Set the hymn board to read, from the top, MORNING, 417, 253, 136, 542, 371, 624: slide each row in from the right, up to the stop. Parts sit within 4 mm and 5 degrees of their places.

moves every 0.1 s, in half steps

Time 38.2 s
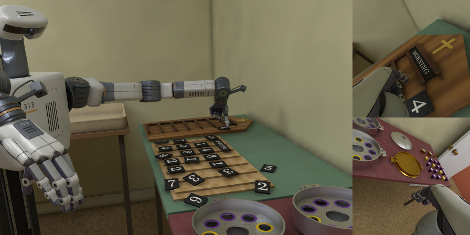C515 R442567386500600500590500457096t515488623i521606624m504606625r487607622l472604602e353565378 L551611647510599502518500402071t516512623i515394623m506457574r490460566l478461560e467563618

hold
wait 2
L501498498502500501500t500491501i500516502
L500496497504500501500t500484501i500519502
L501496496507500501500t500485501i500516501
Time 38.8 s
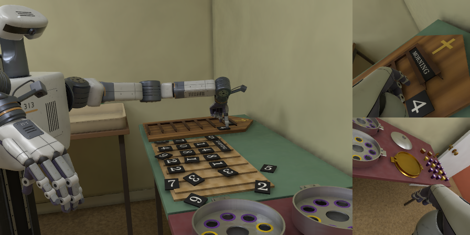C515 R442567386500600500590500457096t515488623i521606624m504606625r487607622l472604602e353565378 L552610647510599503518502402056t515503624i515408625m506457574r490460566l478461560e468563618

L500496497509498502500t500488500i500505500
L500502497509498502500t500494500i500504500
L501506496510498503500
L499508494512498501500t500491500i500511500m500500499r500500498l501500499
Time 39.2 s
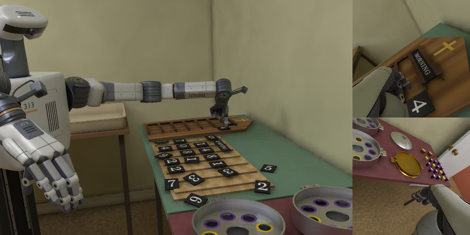C515 R442567386500600500590500457096t515488623i521606624m504606625r487607622l472604602e353565378 L551610646508599510519508402041t515492624i515416625m506457574r490460566l478461560e468564617

L499508494512498501500t500497500i500504500m500499500r501500500l501500500
L500508497t500499500i500498500m500500501r500500501
L501508498504500501500t500503500m500500501r500500501
L500508500
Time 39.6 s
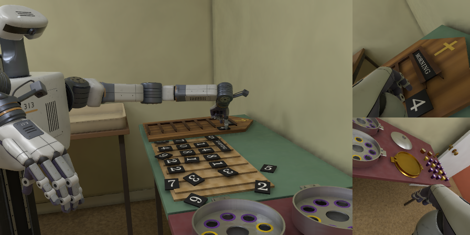C515 R442567386500600500590500457096t515488623i521606624m504606625r487607622l472604602e353565378 L551612646508599515519514403037t515489625i515417625m506456574r490460566l479461559e469565615

L499508502
L496504515
L494502533
L487500559
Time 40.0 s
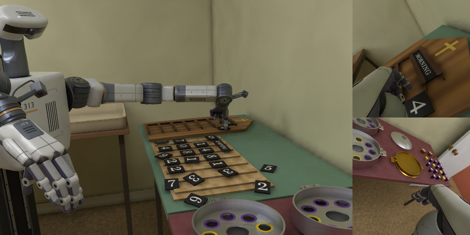C515 R442567386500600500590500457096t515488623i521606624m504606625r487607622l472604602e353565378 L551613649507598516519514403039t515490625i515416625m506456574r490460566l479461559e468565616

L485500577
L483500586
L485500584
L487500569
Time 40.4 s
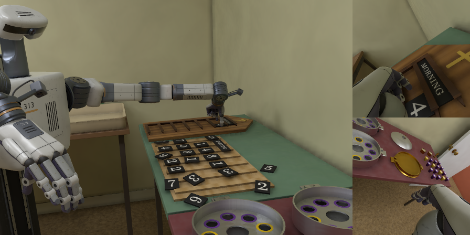C515 R442567386500600500590500457096t515488623i521606624m504606625r487607622l472604602e353565378 L548613664507599515519514403039t515490624i515416625m506456574r490460566l479461559e466564619

L490500548
L495500526
hold
hold
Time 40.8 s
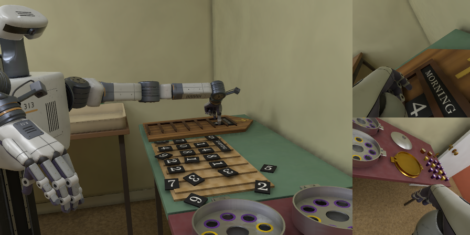C515 R442567386500600500590500457096t515488623i521606624m504606625r487607622l472604602e353565378 L546613671507599515519514403039t515491624i515416625m506456574r490460566l479461559e466564619

hold
L500488487
L501474470
L498468435498500499500e486482522
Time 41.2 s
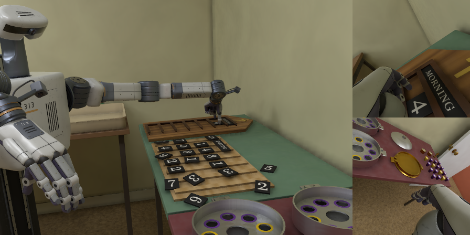C515 R442567386500600500590500457096t515488623i521606624m504606625r487607622l472604602e353565378 L546611669508598516519514403039t515490624i515416625m506456574r490460566l479461559e465563620

L493472403
L487482378496500499500
L484492368496500499500
L483500362494500498500
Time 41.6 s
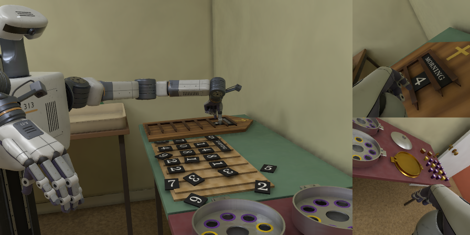C515 R442567386500600500590500457096t515488623i521606624m504606625r487607622l472604602e353565378 L544607647509599514520512403039t515490624i515416625m506456574r490460566l479461559e462562624

L483502357
L483502360494500498500
L483502360
L483502362494500498500e530498468
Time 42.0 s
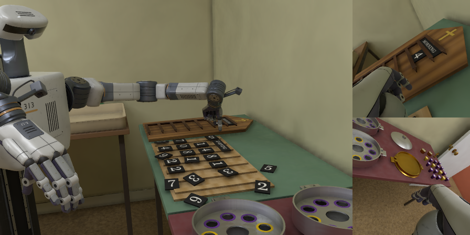C515 R442567386500600500590500457096t515488623i521606624m504606625r487607622l472604602e353565378 L541607619511599512520509402039t515490624i515416625m506456574r490460566l479461559e464564621

L485502366e534468466
L485500366496500499500e539448460
L485500364496500499500e541450451
Re496498499 L483500362494500498500e544454441
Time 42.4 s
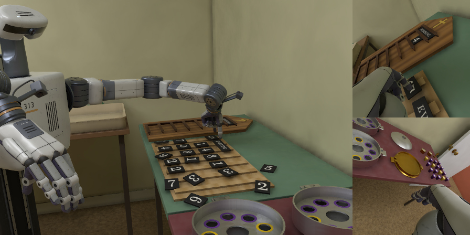C515 R442567386500600500590500457096t515488623i521606624m504606625r487607622l472604602e353565378 L538607593513599509519507402039t515490624i515416625m506456574r490460566l479461559e472557613

L482500361494500498500e545460433
Re500498500 L482498361e543466422
L483498360496500499500e541474415
Re500504500 L485502361494500498500e539480411
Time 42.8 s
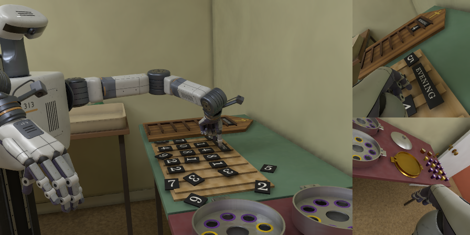C515 R442567386500600500590500457096t515488623i521606624m504606625r487607622l472604602e353564378 L535607565514599507520504402039t515490624i515416625m506456574r490460566l479461559e480550598

L484502365e533486406
L484508375497500498500e527480404
L487514390497500498500e518470412
L491524424e510472432
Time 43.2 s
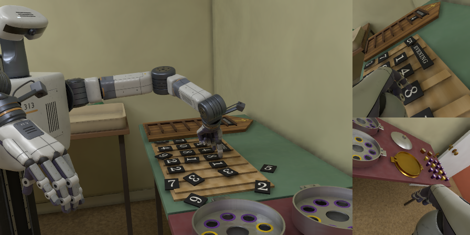C515 R442567386500600500590500457096t515488623i521606624m504606625r487607622l472604602e354565378 L532608540516599505520501402039t515490624i515416625m506456574r490460566l479461559e486546580

L495526458e506482454
L498520486497500500500e502492481
L501508496
hold
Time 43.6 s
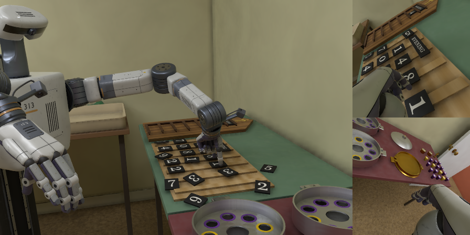C515 R442567386500600500590500457096t515488623i521606624m504606625r487607622l472604602e354565378 L531612535516599503520500402039t515490624i515416625m506456574r490460566l479461559e487543574

hold
L498516499t500494500i500505500
L497530500502500501500
L497528500i500505500
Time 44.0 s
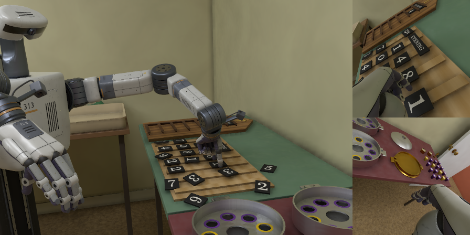C515 R442567386500600500590500457096t515488623i521606624m504606625r487607622l472604602e354565378 L531615534516599503520500402033t515486625i515420625m506456574r490460566l479461559e487545573

Lt500496500i500505500
Lt500497500i500505500
Lt500497500i500505500
Lt500501500i500501500
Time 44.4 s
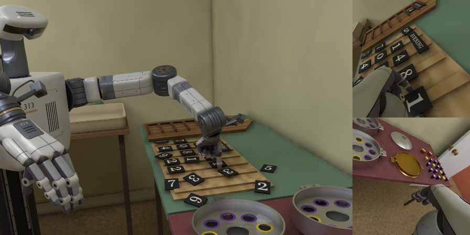C515 R442567386500600500590500457096t515488623i521606624m504606625r487607622l472604602e354565378 L530616534516599504520500402028t515484625i515424626m506456574r490460566l479461559e487546573

L502498501t500496499i500504499m500500499r500500499l500500499
L502484504t501492499i501507499m500500497r500500497l500500497
L503468512
L506456541t501492499i501507499m500500497r500500497
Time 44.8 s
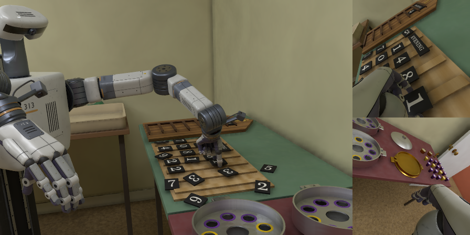C515 R442567386500600500590500457096t515488623i521606624m504606625r487607622l472604602e354565378 L531613535516599504520501402026t515482624i515425625m506456572r490460564l479461557e487544574

L513454574m500500497r500500497l501500498
L519468609m500500497l501499498e478474587
L522486627t500493499m500500497r500500497l500499498
L524496638m500500497l500500498
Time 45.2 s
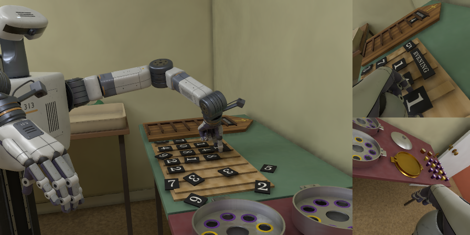C515 R442567386500600500590500457096t515488623i521606624m504606625r487607622l472604602e354565378 L534607554516599504520500402026t515482624i515425625m506456568r490460561l479460555e483540589

L525500639
L524500641m500500497r500499498l500499498e462502584
L525500639e461504576
L525498639e458502569
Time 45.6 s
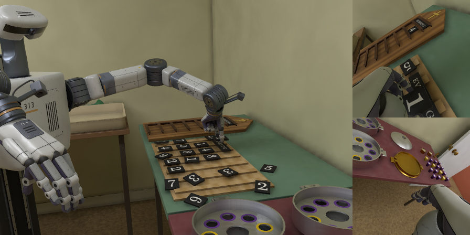C515 R442567386500600500590500457096t515488623i521606624m504606625r487607622l472604602e353565378 L539607582516599503520500402026t515482624i515425625m506456565r490459558l479459552e475541607

L526500642m500499500r499499499e462512562
L526500642e462510554
L525500639e463510547
L524500641501500498500e470510538
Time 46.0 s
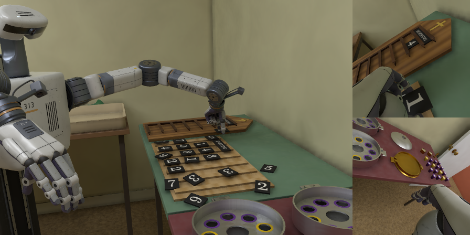C515 R442567386500600500590500457096t515488623i521606624m504606625r487607622l472604602e353565378 L544607610516599503520500402027t515482624i515425625m506455565r490458557l478459552e468543618

L525500639e475510529
L525504634e482512519
L523510623e491512508
L517524595501500498500e500512500
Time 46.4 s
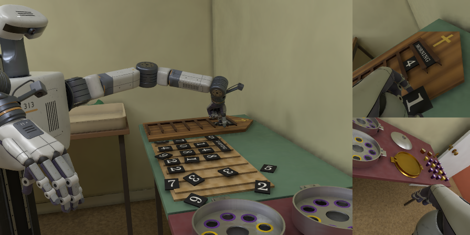C515 R442567386500600500590500457096t515488623i521606624m504606625r487607622l472604602e353565378 L549608637516599503520500402027t515482624i515425625m506455565r490458557l478459552e465545622

L512534565e508512493
L510534533
L504528514
L500516503
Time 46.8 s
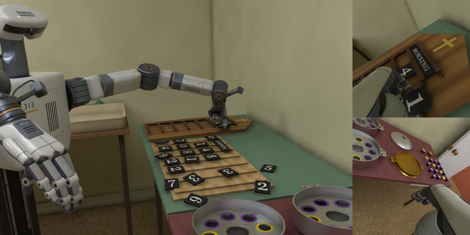C515 R442567386500600500590500457096t515488623i521606624m504606625r487607622l472604602e353565378 L551614646516599504520500402027t515482624i515425625m506455565r490458557l478459552e466548620

hold
hold
L500500500t501495499i500505499r500499500
L500500503t500498500i500502500r500499500
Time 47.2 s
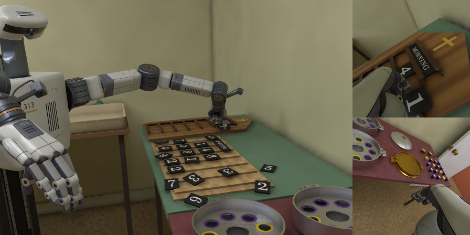C515 R442567386500600500590500457096t515488623i521606624m504606625r487607622l472604602e353565378 L550615646516599504520500402027t515482624i515425625m506455565r490458557l478459552e466548620

L499500504t500501500i500499500r500501500
L499498507503500500500t500503500i500497500r500501500
L498496516512500501500t500505500i500495500
L498492529522500504500t500506500i500493500m500501504r500500503l500501503
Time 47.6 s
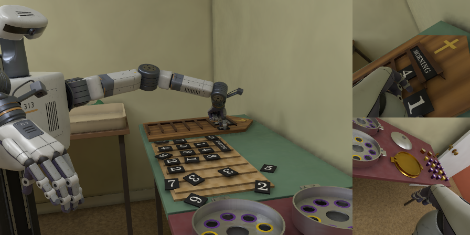C515 R442567386500600500590500457096t515488623i521606624m504606625r487607622l472604602e353565378 L550614649516598508520505402033t515486624i515421625m506455565r490459558l478459552e466548620

L493494551522500504500t500504500i500495500m500500506r500500504l500501504
L490496568513500503500m500500506l500501502
L483500583m500500505r500500502l500500502
L484500582503500500500r500500502
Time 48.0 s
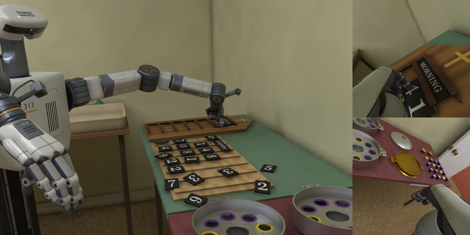C515 R442567386500600500590500457096t515488623i521606624m504606625r487607622l472604602e353565378 L548613663514598516519514403038t515490624i515417625m506456572r490459562l478460556e466549621

L485500567m500501502r500500502
L491500547m500500501r500500502l501500502
L496500525m500500501r500500502
L500500510500500500500r500500502
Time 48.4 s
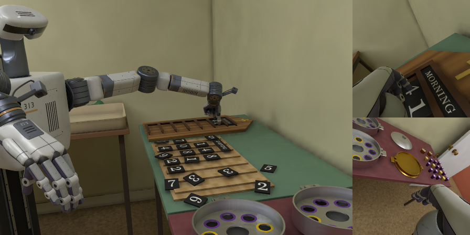C515 R442567386500600500590500457096t515488623i521606624m504606625r487607622l472604602e353565378 L546613671514597517519514403038t515490624i515417625m506456574r490459564l479460558e464550623

L500500500l500500501
Lr500501501l500501501
hold
L500490497
L502474491
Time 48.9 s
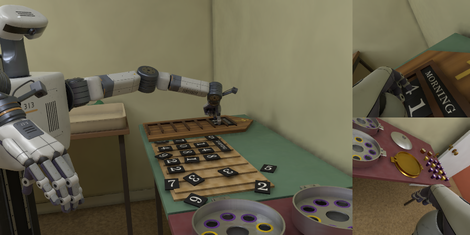C515 R442567386500600500590500457096t515488623i521606624m504606625r487607622l472604602e353565378 L546613671514598517519514403038t515490624i515417625m506456574r490460566l478461559e464550623

L503462487
L504456485
L501464488
hold
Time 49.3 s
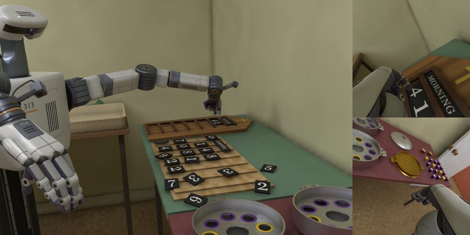C515 R442567386500600500590500457096t515488623i521606624m504606625r487607622l472604602e353565378 L547605668514598517519514403038t515490624i515417625m506456574r490460566l478461559e463548624

L501496498
hold
hold
L500498500
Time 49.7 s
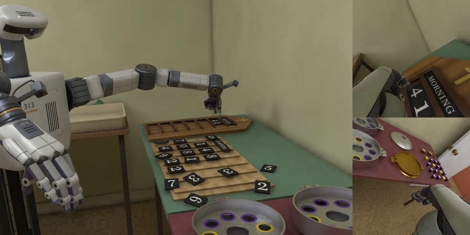C515 R442567386500600500590500457096t515488623i521606624m504606625r487607622l472604602e353565378 L547605668514598517519514403038t515490624i515417625m506456574r490460566l478461559e463548624

R500492500e500492500 L500490500e499492502
R500476500e500476500 L500476500e499478502
R500460500e500460500 L500462500e499460502
R500448500e501450498 L500448500e499450502
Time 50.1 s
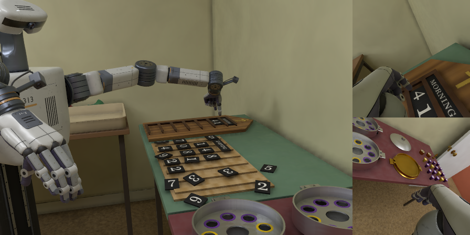C515 R442561386500600500590500457096t515488623i521606624m504606625r487607622l472604602e354561378 L547599668514597517519514403038t515490624i515417625m506456574r490460566l478461559e463544624

R500442500e506450499 L500442500e499450502
R500444500e506450499 L500444500e499450502
R500450500e500452500 L500452500e499452502
R500452500e498450499 L500452500e499450502
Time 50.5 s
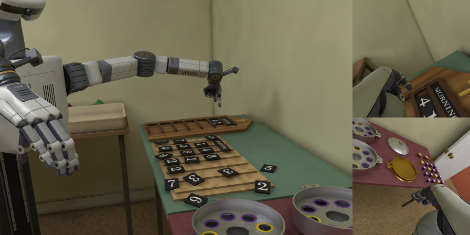C515 R442550386500600500590500457096t515488623i521606624m504606625r487607622l472604602e354551378 L547588668514597517519514403038t515490624i515417625m506456574r490460566l478461559e463534624

R500454500e500454500 L500454500e499454502
R500456500e497454500 L500456500e500454500
R500464500e492456501 L500466500e501454498
R500478500e492470501 L500478500e501468496
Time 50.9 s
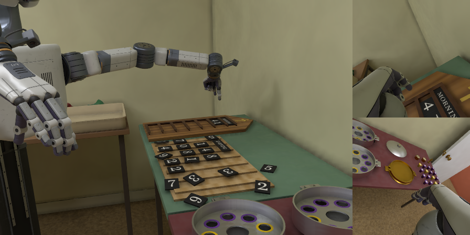C515 R442542386500600500590500457096t515488623i521606624m504606625r487607622l472604602e354541378 L547580668514598517519514403038t515490624i515417625m506456574r490460566l478461559e463524624

hold
R500500500
hold
hold
hold
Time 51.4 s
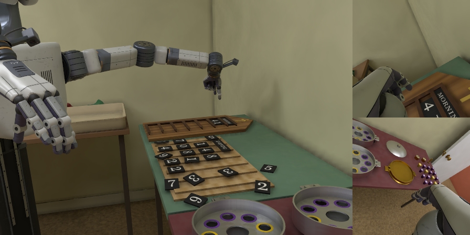C515 R442542386500600500590500457096t515488623i521606624m504606625r487607622l472604602e353540378 L547580668514598517519514403038t515490624i515417625m506456574r490460566l478461559e463523624

L484508482498500499500t500501500i500499500
L467518458
L445530431496500499500
L431538413493500499500
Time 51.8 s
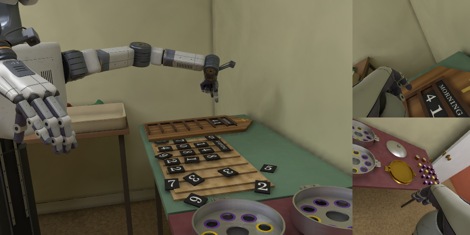C515 R442542386500600500590500457096t515488623i521606624m504606625r487607622l472604602e353540378 L541583661515598516520513403039t515490624i515417625m506456574r490460566l478461559e457524630

L421544403491500498500
L418544400493500499500
L418544400493500499500
L419544399492500501500
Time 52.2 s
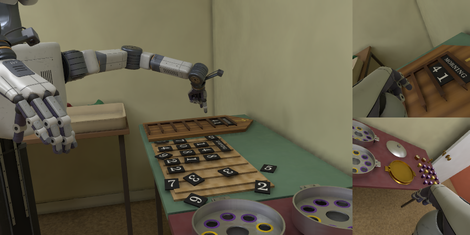C515 R442542386500600500590500457096t515488623i521606624m504606625r487607622l472604602e353540378 L526591641516598512520509402039t515490624i515417625m506456574r490460566l478461559e446527637

L418548397490500500500
L419546399490500500500
L419546399492500501500
L423546404492500501500
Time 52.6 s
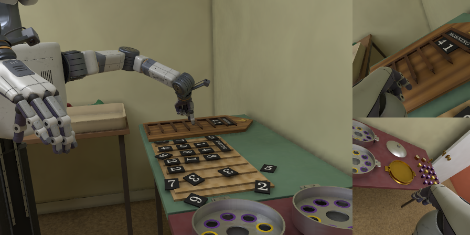C515 R442542386500600500590500457096t515488623i521606624m504606625r487607622l472604602e353540378 L510600621517598507520503402039t515490624i515417625m506456574r490460566l478461559e443528639

L433550414
L443552430494498501500
L461548452
L480536477
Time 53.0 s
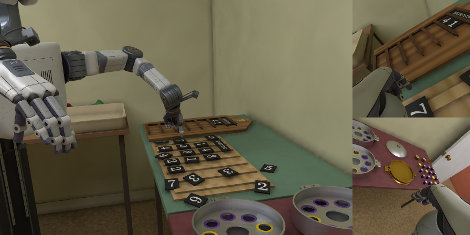C515 R442542386500600500590500457096t515488623i521606624m504606625r487607622l472604602e353540378 L498610606518598504520500402039t515490624i515417625m506456574r490460566l478461559e447529637

L493520492
hold
hold
L500500500
hold
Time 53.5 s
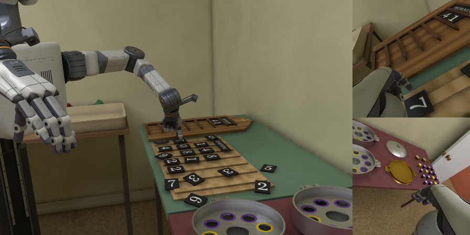C515 R442542386500600500590500457096t515488623i521606624m504606625r487607622l472604602e353540378 L497612605517598503520500402039t515490624i515417625m506456574r490460566l478461559e449529636

L500510500t500495500i500505500
L500524497499502502500
L500528497t500495500i500505500
L501518498499500502500t500496500i500505500
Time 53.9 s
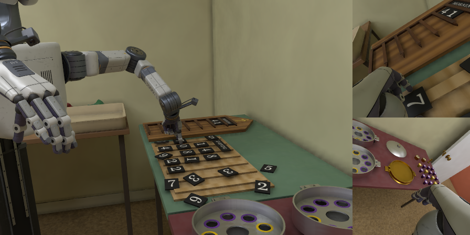C515 R442542386500600500590500457096t515488623i521606624m504606625r487607622l472604602e353540378 L497616605517599503520499402031t515485624i515422625m506456574r490460566l478461559e450529635

Lt500496500i500505500
Li500505500
Lt500501500i500501500
Lt500496500i500504500m500500499
L502492501t501493499i501506499m500500497r500500497l501500497
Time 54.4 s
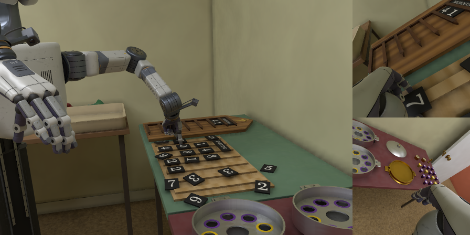C515 R442542386500600500590500457096t515488623i521606624m504606625r487607622l472604602e353540378 L497616605516599502520499402028t515484624i515425626m506456574r490460566l478461559e450529634

L505476504
L519462515t501492499i501508499m500500497r500500497
L544454532t500492499m500500497r500500497l501499498
L570462553m500500497l501499498
